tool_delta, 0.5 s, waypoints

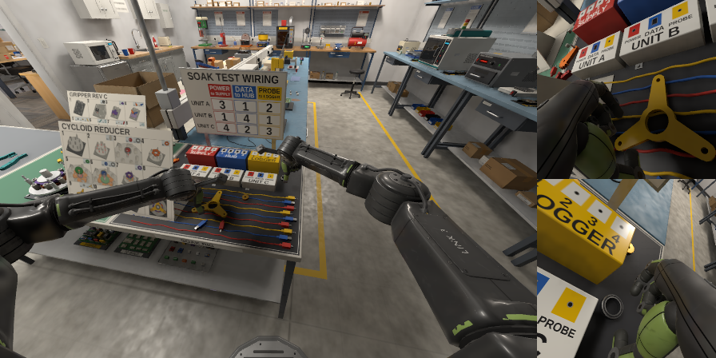R 78 490 573, 0 100 -1, 24 1 97, 29, tips 16 17 107, 16 77 107, 6 43 74, -10 40 66, -21 39 60. L -234 486 413, 0 100 1, 34 1 -94, 26, tips 16 -18 106, 17 -76 108, 6 -44 75, -10 -40 66, -22 -39 60. Base. Head 0 41. Camera 1399, 0 66 75, 100 0 0

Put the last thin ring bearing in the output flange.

R508512538500500500501t500500500i499500500m500500500r500500500l500500500 L501501499500500500501t500500500i500500500m500500500r500500500l500500500 B500500500 E501500
